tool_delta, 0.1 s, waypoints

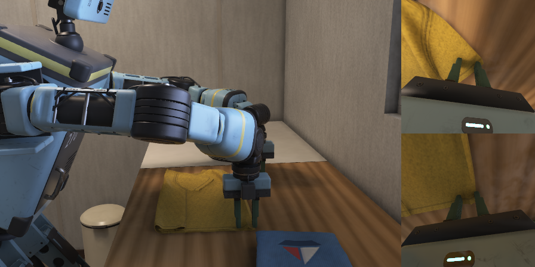R 100 448 891, 0 100 -2, 100 0 2, 29. L 163 448 1195, 0 100 0, 100 0 3, 30. Base. Camera 1262, -1 24 97, 100 3 0

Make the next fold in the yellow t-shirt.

R500499503499500500496 L500499504500500500495 B500500500
